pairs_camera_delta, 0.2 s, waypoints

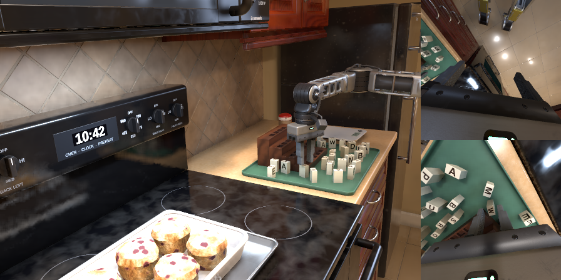R 298 61 1130, 6 95 29, -86 20 -46, 29. L 557 -76 798, 6 95 29, 25 27 -93, 110. Camera 470, -6 -95 -29

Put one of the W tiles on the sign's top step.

R: position x=+0 y=+6 z=+2 rotation rx=+0.2 ry=-0.6 rz=+0.3 | L: position x=+0 y=+0 z=+0 rotation rx=+0.0 ry=-0.1 rz=+0.0
